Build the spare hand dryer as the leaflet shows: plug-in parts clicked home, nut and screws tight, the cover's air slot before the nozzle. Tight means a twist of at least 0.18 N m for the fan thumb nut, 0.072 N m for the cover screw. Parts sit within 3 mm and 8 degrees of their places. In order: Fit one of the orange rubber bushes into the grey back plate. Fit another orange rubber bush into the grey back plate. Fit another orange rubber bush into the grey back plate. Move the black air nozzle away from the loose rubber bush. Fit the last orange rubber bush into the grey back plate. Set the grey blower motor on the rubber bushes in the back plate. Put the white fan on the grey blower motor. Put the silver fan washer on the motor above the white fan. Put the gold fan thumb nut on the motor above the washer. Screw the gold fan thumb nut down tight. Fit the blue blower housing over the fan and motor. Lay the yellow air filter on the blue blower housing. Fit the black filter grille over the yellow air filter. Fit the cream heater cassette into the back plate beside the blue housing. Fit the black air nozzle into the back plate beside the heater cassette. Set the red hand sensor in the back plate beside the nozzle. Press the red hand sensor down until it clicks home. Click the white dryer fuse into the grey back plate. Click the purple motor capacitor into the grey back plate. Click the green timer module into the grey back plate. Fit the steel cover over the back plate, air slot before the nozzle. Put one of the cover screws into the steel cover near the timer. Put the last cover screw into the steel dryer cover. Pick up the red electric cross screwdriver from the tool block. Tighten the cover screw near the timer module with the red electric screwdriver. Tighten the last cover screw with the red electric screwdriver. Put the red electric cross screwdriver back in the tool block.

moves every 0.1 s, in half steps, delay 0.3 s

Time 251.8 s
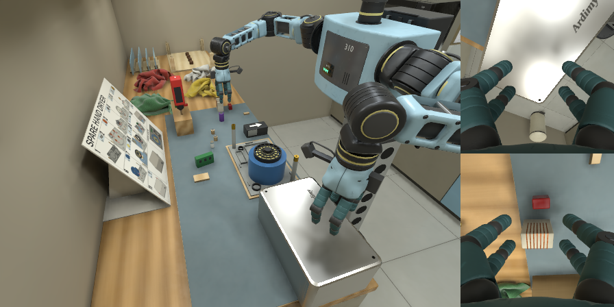C539 R491629514500600500521500402060t519462631i519538631m481538631r481462631e550564563 L550603324500600501571499571058t518537631i519463631m481463631r481537631e626560320

R500510500
R500520500500502500500
R500528500
R500528500
hold
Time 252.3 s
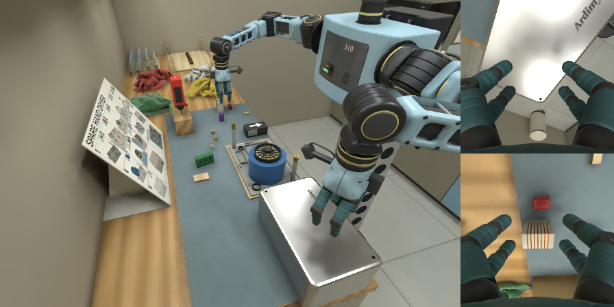C539 R491630514501600500521500402060t519462631i519538631m481538631r481462631e550565563 L550603323500600500571500571058t518537631i519463631m481463631r481537631e626560320

hold
R502502500
Rt500506500i500494500m500494500r500506500
Rt500504500i500495500m500495500r500505500
